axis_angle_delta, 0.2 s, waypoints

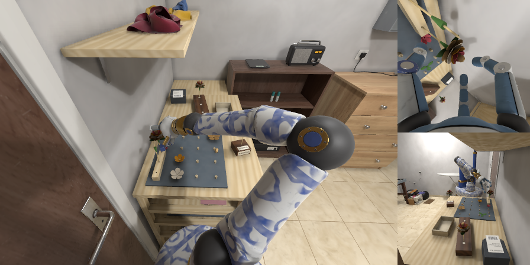R 545 -110 1057, 83 16 -53, 53 9 85, 72, tips 0 -79 147, 23 13 146, -23 13 146. Base. Camera 6 98 1505, 60 -48 -65, -62 -78 0

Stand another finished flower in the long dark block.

position: 1.3 0.1 -1.4; gripper: 7.4; thumb: 0.0 -0.3 -0.1; index: 0.0 0.1 0.0; middle: 0.0 0.1 0.0
base: 0.0 0.0 0.0
